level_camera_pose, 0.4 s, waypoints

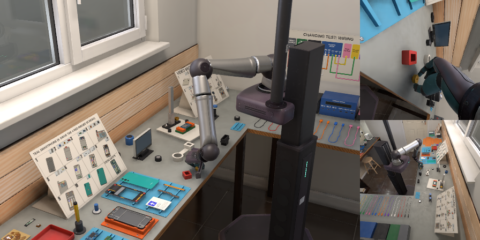R 74 1029 1723, 31 76 57, -88 -1 48, 13, tips 15 27 124, 15 66 126, 6 43 74, -10 40 66, -22 39 60. Base. Camera 1053, 0 42 91, 100 1 0
R519757681531576557412499548013t500500500i500500500m500500500r500500500l500500500 B500500500

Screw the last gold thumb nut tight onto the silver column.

R519759681530577557412499548000t502510497i502487497m500500497r500500497l501500497
